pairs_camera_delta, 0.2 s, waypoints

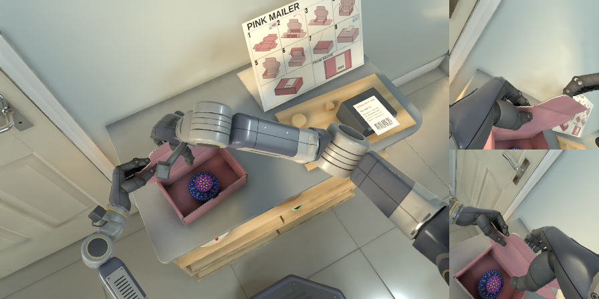R -112 5 760, 4 45 89, -79 -52 31, 67, tips 15 7 125, 21 90 125, 4 87 125, -12 87 122, -28 89 109. L -182 37 834, 79 -47 39, 61 69 -39, 1, tips 15 -36 125, 21 -50 125, 4 -52 125, -13 -52 122, -28 -53 110. Base. Camera 915, -6 -46 -89

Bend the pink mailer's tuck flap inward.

R: position x=+13 y=+21 z=+5 rotation rx=-0.2 ry=+0.3 rz=-0.3 grip=-2 thumb thumb_x=+0 thumb_y=+0 thumb_z=+0 index index_x=+0 index_y=-4 index_z=+0 middle middle_x=+0 middle_y=+0 middle_z=+0 ring ring_x=+0 ring_y=+0 ring_z=+0 | L: position x=-1 y=+0 z=+0 rotation rx=+0.0 ry=-0.1 rz=-0.1 grip=-1 thumb thumb_x=+5 thumb_y=-37 thumb_z=-20 index index_x=-2 index_y=+16 index_z=-8 middle middle_x=+0 middle_y=+7 middle_z=-4 ring ring_x=+2 ring_y=+6 ring_z=-3 little little_x=+1 little_y=+2 little_z=+0 | base forward=+0 left=+0 turn_left=+0.0
